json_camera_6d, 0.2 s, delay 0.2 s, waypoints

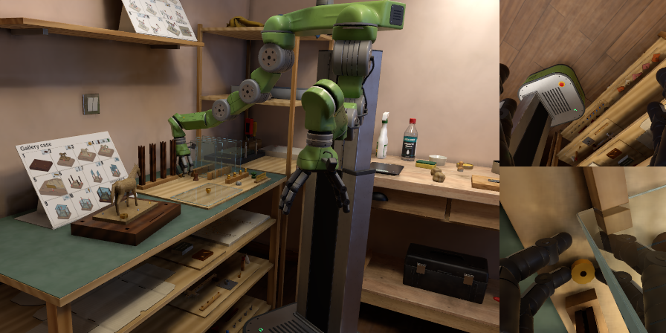R -328 33 2024, 9 97 20, 72 7 -69, 18, tips 19 -17 147, 18 17 146, -18 19 147, -18 -19 146. L 155 95 977, -4 97 23, -98 1 -19, 126, tips 18 74 147, 18 -74 147, -18 -74 147, -18 74 147. Base. Camera 1356, 4 -97 -23
{"right": {"position": [-0.328, 0.033, 2.024], "rotation": [0.690, -0.211, 0.692, 0.717, 0.074, -0.693], "gripper": 0.018, "thumb": [0.019, -0.017, 0.147], "index": [0.018, 0.017, 0.146], "middle": [-0.018, 0.019, 0.147], "ring": [-0.018, -0.019, 0.146]}, "left": {"position": [0.155, 0.095, 0.977], "rotation": [0.185, 0.235, -0.954, -0.982, 0.007, -0.188], "gripper": 0.126, "thumb": [0.018, 0.074, 0.147], "index": [0.018, -0.074, 0.147], "middle": [-0.018, -0.074, 0.147], "ring": [-0.018, 0.074, 0.147]}, "base": [0.000, 0.000, 0.000]}

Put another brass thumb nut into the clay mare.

{"right": {"position": [-0.328, 0.033, 2.024], "rotation": [0.690, -0.211, 0.692, 0.717, 0.074, -0.693], "gripper": 0.003, "thumb": [0.019, -0.008, 0.147], "index": [0.018, 0.010, 0.146], "middle": [-0.018, 0.019, 0.147], "ring": [-0.018, -0.020, 0.146]}, "left": {"position": [0.155, 0.096, 0.976], "rotation": [0.179, 0.235, -0.955, -0.983, 0.004, -0.183], "gripper": 0.126, "thumb": [0.018, 0.074, 0.147], "index": [0.018, -0.074, 0.147], "middle": [-0.018, -0.074, 0.147], "ring": [-0.018, 0.074, 0.147]}, "base": [0.000, 0.000, 0.000]}
